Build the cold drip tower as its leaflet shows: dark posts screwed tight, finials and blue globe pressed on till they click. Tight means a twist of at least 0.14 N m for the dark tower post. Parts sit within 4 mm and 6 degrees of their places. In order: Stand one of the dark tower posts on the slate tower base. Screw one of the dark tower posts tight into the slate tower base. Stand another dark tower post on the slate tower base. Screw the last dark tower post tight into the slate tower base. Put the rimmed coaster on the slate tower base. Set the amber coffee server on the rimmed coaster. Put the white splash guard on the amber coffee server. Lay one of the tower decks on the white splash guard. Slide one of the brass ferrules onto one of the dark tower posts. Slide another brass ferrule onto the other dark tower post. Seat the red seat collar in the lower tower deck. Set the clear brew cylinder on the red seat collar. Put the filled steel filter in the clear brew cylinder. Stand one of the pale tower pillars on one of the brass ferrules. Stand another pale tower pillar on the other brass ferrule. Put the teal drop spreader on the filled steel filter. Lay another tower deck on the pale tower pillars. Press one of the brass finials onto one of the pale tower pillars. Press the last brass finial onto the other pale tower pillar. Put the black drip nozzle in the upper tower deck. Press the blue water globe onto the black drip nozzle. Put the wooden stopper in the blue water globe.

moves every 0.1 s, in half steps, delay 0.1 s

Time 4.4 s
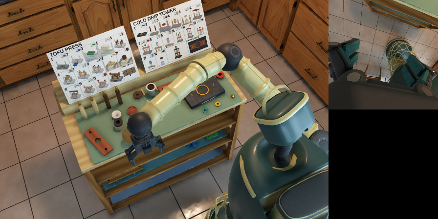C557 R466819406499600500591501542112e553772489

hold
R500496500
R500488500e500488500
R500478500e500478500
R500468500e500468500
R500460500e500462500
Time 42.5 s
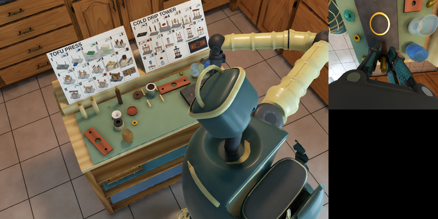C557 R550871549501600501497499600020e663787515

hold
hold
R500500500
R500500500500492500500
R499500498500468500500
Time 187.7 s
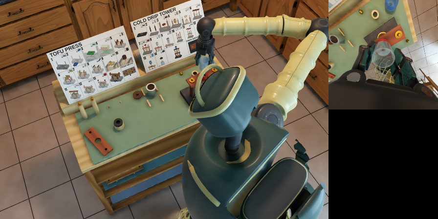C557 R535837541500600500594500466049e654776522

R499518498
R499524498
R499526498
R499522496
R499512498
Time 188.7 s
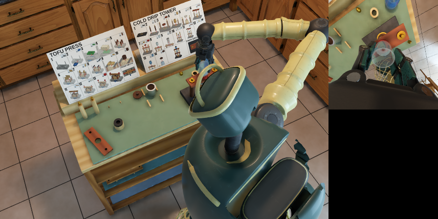C557 R535846541500600500594500466049e653777522

R499510498
R498504501
R498500501
hold
hold
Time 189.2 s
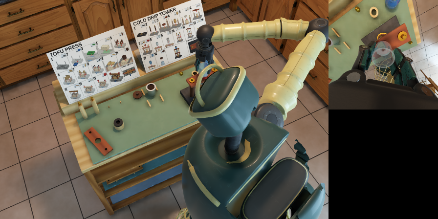C557 R535848541500600500594500466049e653777522

R499504498
R499510498
R499512498
R499510498
R499506498
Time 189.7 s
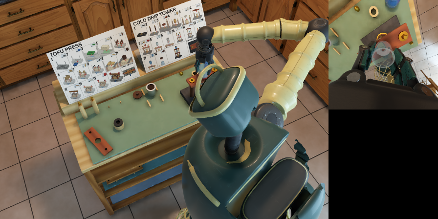C557 R535851541500600500594500466049e653777523

R499504498
hold
hold
R500504500500500500512
hold
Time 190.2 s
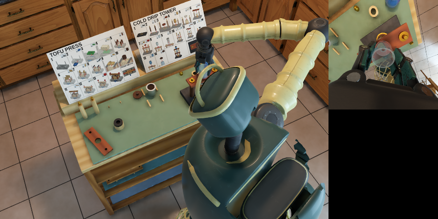C557 R535851541500600500594500466053e652777523

hold
R499498498
R499490498
R499474498
R496458499
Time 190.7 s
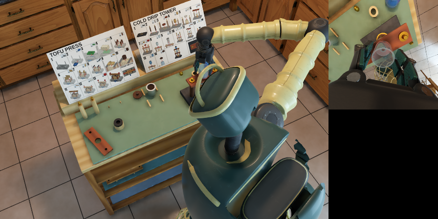C557 R535850541500600500594500466061e652777523

R489444500
R474442499500498500503
R454454502500496500500
R436472504499496498500
R425488504497496499500
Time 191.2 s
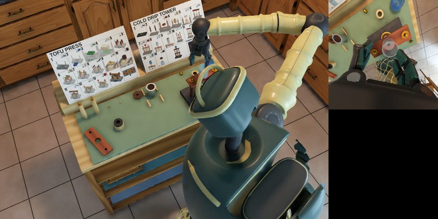C557 R525836541500600500595500468064e644768528

R429500502500494500503e434466534
R443506501
R446520502501496502500
R434536505501496502500
R417550504500496500505
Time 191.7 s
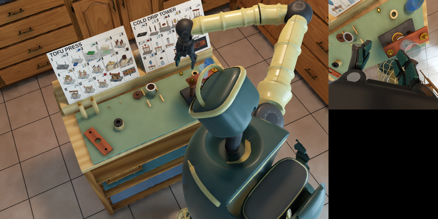C557 R507841542500600500596500472067e625760536

R412556504500494500500
R412558504501494502500
R414558503501494502500
R412558504501494502500
R410558505501494502500e405518519
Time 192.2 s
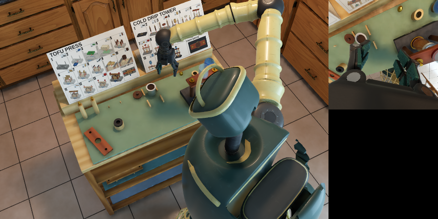C557 R483857543501600500597499478072e595758543

R414558503501494502503
R418560504501496502500
R433560503501496504500
R460556502
R484544502
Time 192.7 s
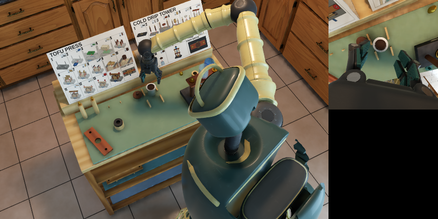C557 R464873544501600500598499482075e572765546

R494530500
R497518499
R502510499
R502504499
hold
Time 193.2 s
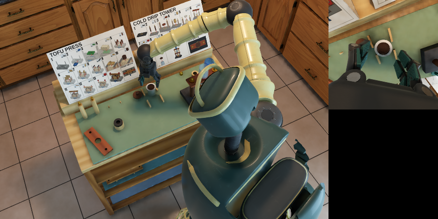C557 R463878544500600500598500482075e571767546

R500500500
hold
hold
R500512500
R500524500
R500534500
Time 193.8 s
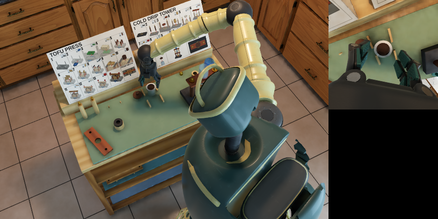C557 R463881544500600500598500482075e570768546

R498534501
R499526498
R499516498
R500508500
R500504500
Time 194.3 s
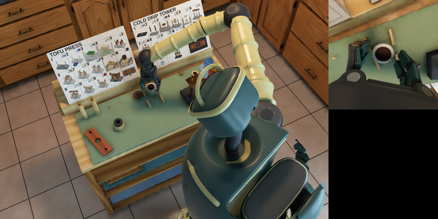C557 R463888545500600500598500482075e568771546

hold
R499500498500500500470
hold
hold
R500498500
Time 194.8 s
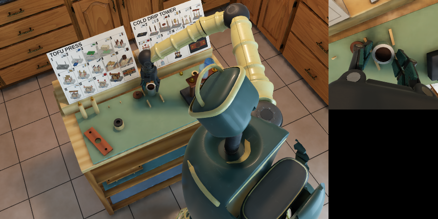C557 R463888544500600500598500482053e568771546

hold
hold
hold
R499498498500500500490
hold
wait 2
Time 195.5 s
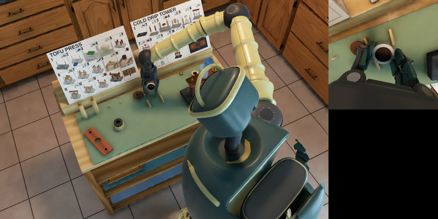C557 R463888545500600500598500482052e568771546

R500500500
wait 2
R499482498
R502466499
R504458499
R506462498
R512468498
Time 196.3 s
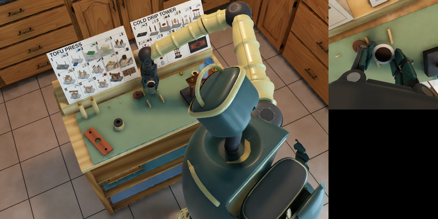C557 R464881544500600500598500482052e571767546

R525472498
R539454497e550482497
R547432496e564476494
R556422495e571474491
R562422495e581474488
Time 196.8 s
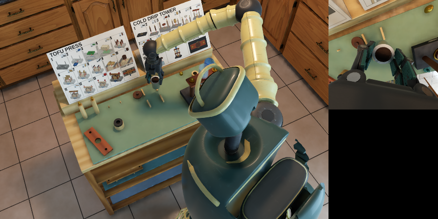C557 R473868544499600500598501482052e586762545

R570422494e586478484
R576422494499502498500e591482480
R576422494e592488478
R576422494
R576422494
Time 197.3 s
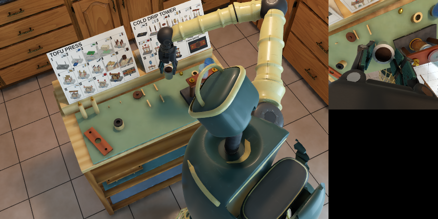C557 R493846543499600500598501481052e613758540

R577422496
R579424495
R579426495
R576432494
R575440495499502496500
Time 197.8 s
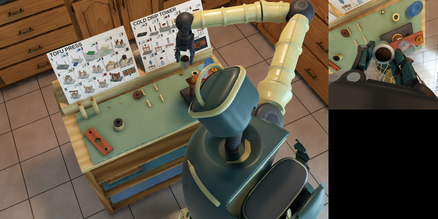C557 R515825542499600500598501481052e637761530

R568458495
R558476496
R547498496
R535512498
R525510498
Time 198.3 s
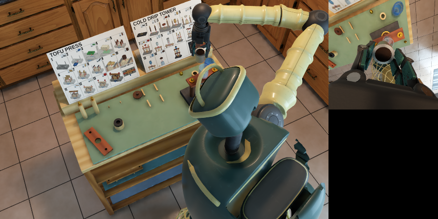C557 R531819541500600500598500480052e651770523

R516500498
R509498497
R503504497
hold
hold
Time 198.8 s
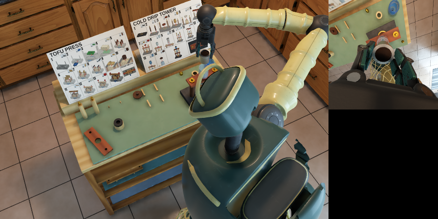C557 R535820541500600499598499480052e653772522

hold
hold
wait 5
R499508498501500502500
R499520496
R499530496503500501500
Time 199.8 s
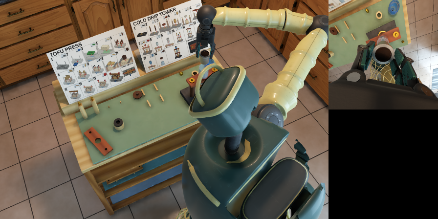C557 R535822541500600500598500480052e653773522

R499536498
R499532498
R499524498
R499516498
R499512498
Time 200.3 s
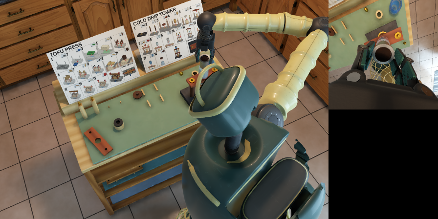C557 R535830541499600501598501480052e654774522

R499510498
R499510498
R499510498
R497510499
R497506499
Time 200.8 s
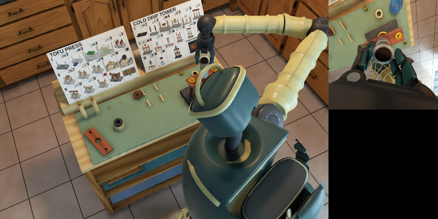C557 R535833540499600501598501480052e654775522

hold
hold
R499512498
R499526498
R499534498
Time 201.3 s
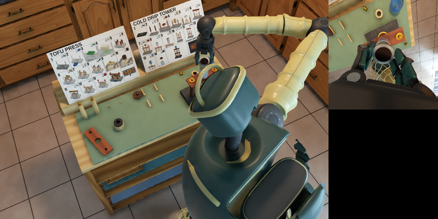C557 R535836540499600501598501480052e654775522

R499536498
R499530498
R499518498
R499510498
R500506500
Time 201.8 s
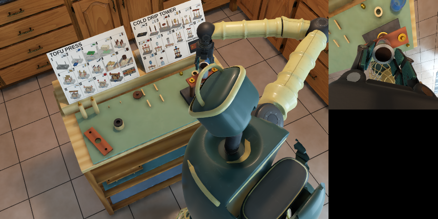C557 R535844540500600501598501480052e653776522

hold
hold
R499502498501500502513
hold
hold
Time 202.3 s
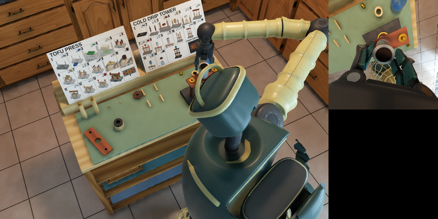C557 R535844540499600501598501480066e654776522

hold
R499496498
R497482499
R493466498
R477454495
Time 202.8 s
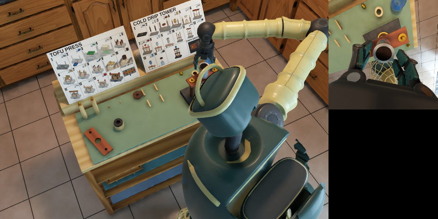C557 R534841540498600501598502480065e654776522

R457454492499500498496
R430466489e431450540
R410484486500500500494e414448546
R398498483500500500500
R394506483
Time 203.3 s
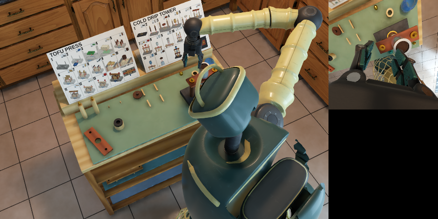C557 R514834537500600501598500480058e634762532

R393510481
R393512481501500502495
R392514483
R392514483
R393516481e388486519
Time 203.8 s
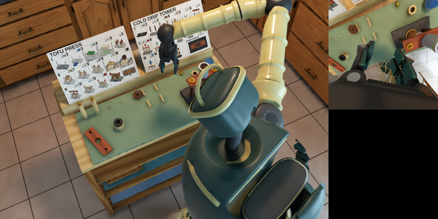C557 R485837532500600501598500480053e601750541

R395514480499498503495e390492514
R394514483e391494509
R395514485e391496505
R394514483501500502497e389498499
R394514483501500502495e390502495
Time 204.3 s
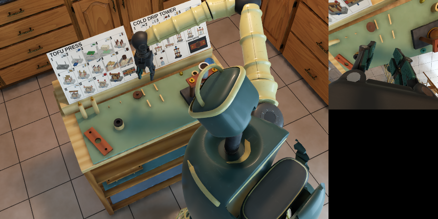C557 R456841527500600500598500481045e569748542

R396516482e393508492
R394514483501500502500e393510487
R395514485e394514483
R395514485
R395514485
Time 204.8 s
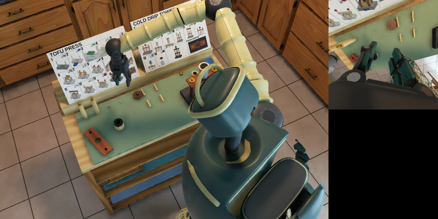C557 R427846522500600500598499481043e540751538

R392514483501498502500
R395516485
R397516484
R399516485
R406520487
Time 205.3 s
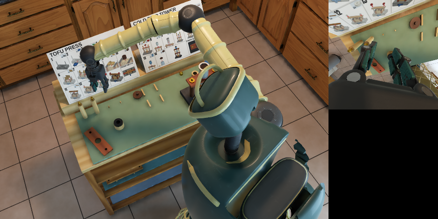C557 R397850517501600499598499482043e512758527

R431530491
R460540495
R484534502501500502500
R496526501
R498514501
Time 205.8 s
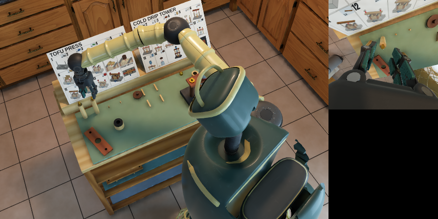C557 R387859515500600499598500482043e501766522

R500506500
R503502501
hold
hold
hold
